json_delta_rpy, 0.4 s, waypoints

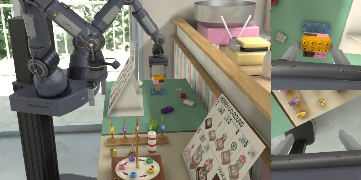R 353 -286 243, 0 0 -100, 0 -100 0, 110. L 409 456 107, 0 1 -100, -94 -34 -1, 73. Base. Camera 910 -1476 747, -30 89 -34, 95 31 -2

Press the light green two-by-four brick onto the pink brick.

{"right": {"position": {"x": 0.1, "y": -0.2, "z": -0.5}}, "left": {"position": {"x": 12.4, "y": -38.0, "z": 20.0}, "rotation": {"roll": -0.3, "pitch": 0.1, "yaw": 5.8}, "grip": 0.80}}
